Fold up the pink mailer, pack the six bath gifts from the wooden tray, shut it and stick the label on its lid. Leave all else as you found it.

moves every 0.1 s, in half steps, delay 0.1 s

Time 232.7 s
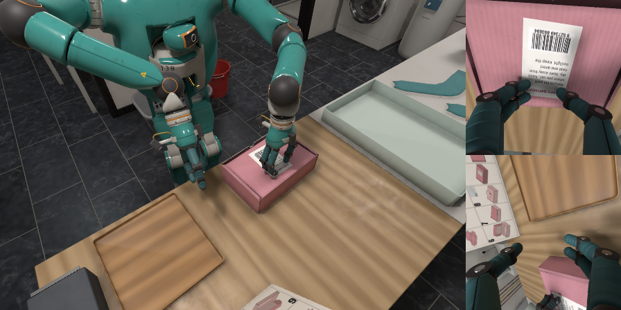C549 R475635347525579444468562572066t500458646i512541647m488541647e394555387 L529646370506600493576500565039t500529645i512472646m488472647e537595448

L479498525i500501500
L481514523500500500500
L486530516
L491534509
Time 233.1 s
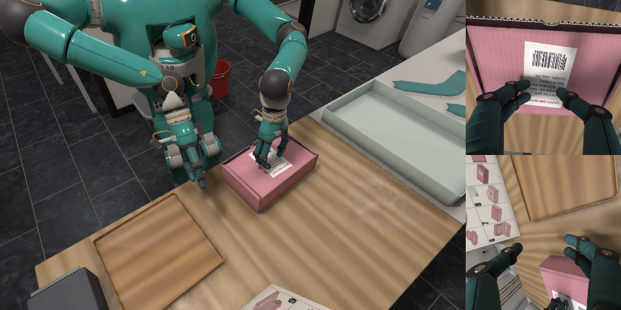C549 R475635347525579444468562572066t500458646i512541647m488541647e394555388 L525647375507599492576500565040t500529645i512472647m488472647e541595452

L497526506
L497522506i500499501
L497508506
L493492511
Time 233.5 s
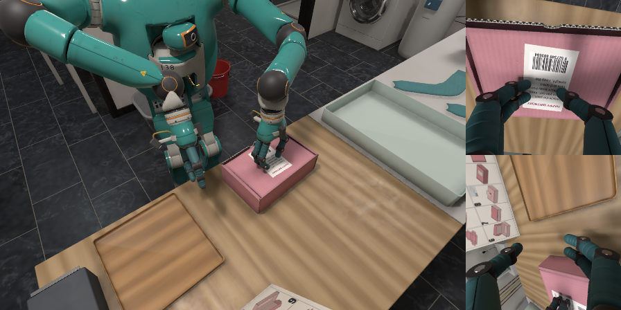C549 R475635347525579444468562572066t500458646i512541647m488541647e394555388 L524647376507599491576500565039t500529645i512473646m488472647e542597452

L488484518
L483482522
R500498500 L479498525
L479516523
